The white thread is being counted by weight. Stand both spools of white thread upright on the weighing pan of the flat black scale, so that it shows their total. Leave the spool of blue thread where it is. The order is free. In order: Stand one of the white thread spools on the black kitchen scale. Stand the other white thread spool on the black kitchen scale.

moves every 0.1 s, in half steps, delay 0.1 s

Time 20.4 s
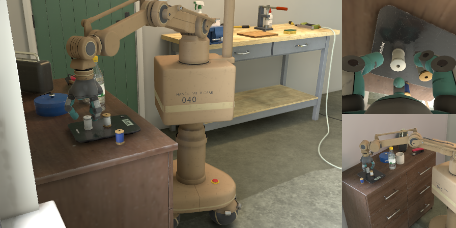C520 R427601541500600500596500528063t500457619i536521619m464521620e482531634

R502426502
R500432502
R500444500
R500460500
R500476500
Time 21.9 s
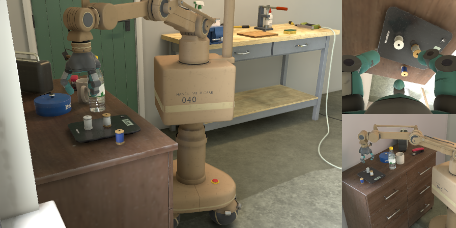C520 R427582541500600500596500528069t500455619i539522619m461523620e483527635

done
